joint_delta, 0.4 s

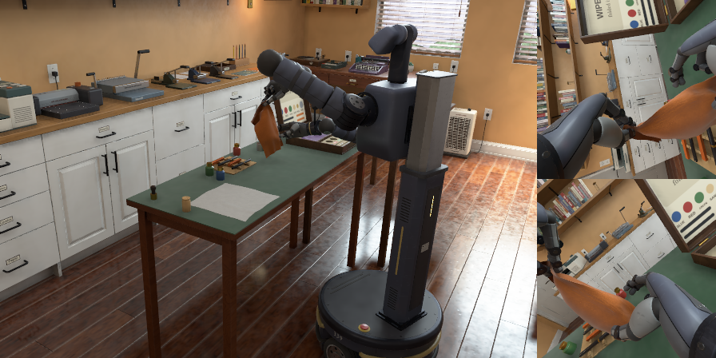R joints 39 13 -62 104 -6 -49 128, 553 145 907, 28 91 -29, 95 -31 -4, 70, tips 15 5 124, 23 90 126, 6 89 125, -10 40 66, -21 39 60. L joints 126 36 -119 117 53 -79 40, 577 205 1047, 36 68 -64, -88 48 1, 0, tips 16 -37 125, 24 -48 125, 6 -46 125, -10 -43 56, -22 -42 51. Torso joints 614. Base. Camera -1050 1497 1510, 72 -59 -37, -62 -78 3

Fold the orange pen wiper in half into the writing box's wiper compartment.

R500494500492497502499498t500501500i501499500m500499500r500500501l501500500 Lt503469486i495514493m498514492r500500500l501501500 B500500500
